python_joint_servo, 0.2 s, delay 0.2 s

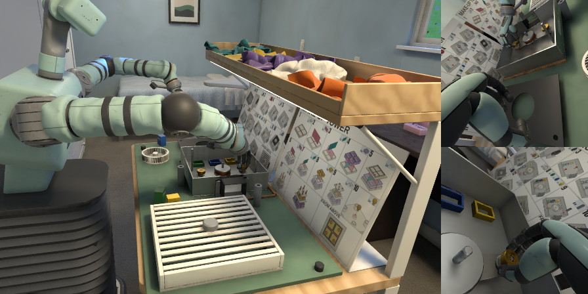R joints 106 45 -106 80 94 -17 24, 660 -42 51, 14 13 -98, 69 70 19, 21, tips 13 23 105, 18 56 105, 4 57 105. L joints 57 93 -38 114 122 -63 2, 498 285 145, 1 0 -100, -64 77 0, 19, tips 14 -17 90, 14 -61 92, 5 -36 62. Torso joints 157. Base. Camera 296 -978 521, 27 89 -37, 96 -27 4
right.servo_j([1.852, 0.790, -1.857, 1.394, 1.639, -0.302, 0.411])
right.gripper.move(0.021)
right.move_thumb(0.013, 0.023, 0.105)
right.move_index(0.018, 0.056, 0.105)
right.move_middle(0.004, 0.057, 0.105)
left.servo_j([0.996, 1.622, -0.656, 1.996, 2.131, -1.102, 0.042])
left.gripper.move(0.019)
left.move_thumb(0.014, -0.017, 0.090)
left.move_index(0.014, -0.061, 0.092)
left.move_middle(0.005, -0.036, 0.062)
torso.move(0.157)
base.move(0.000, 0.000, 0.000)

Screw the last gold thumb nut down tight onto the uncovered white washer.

right.servo_j([1.784, 0.733, -1.691, 1.528, 1.021, -0.956, 1.686])
right.gripper.move(0.005)
right.move_thumb(0.014, 0.036, 0.101)
right.move_index(0.018, 0.048, 0.103)
right.move_middle(0.004, 0.052, 0.104)
left.servo_j([0.993, 1.622, -0.657, 1.995, 2.130, -1.099, 0.040])
left.move_index(0.013, -0.061, 0.092)
left.move_middle(0.005, -0.037, 0.062)
torso.move(0.158)
